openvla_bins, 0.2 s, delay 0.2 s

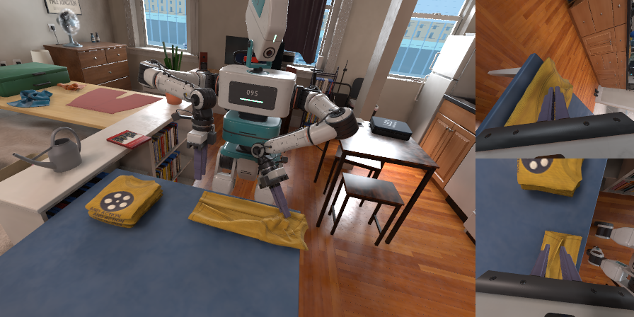R -131 53 811, -11 89 44, 23 -40 89, 26. L 179 208 869, 34 93 -15, 45 -30 -84, 4. Base. Camera 1442, 9 -86 -51

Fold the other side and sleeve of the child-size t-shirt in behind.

128 128 128 128 128 128 52 124 126 133 124 129 126 5 128 128 128
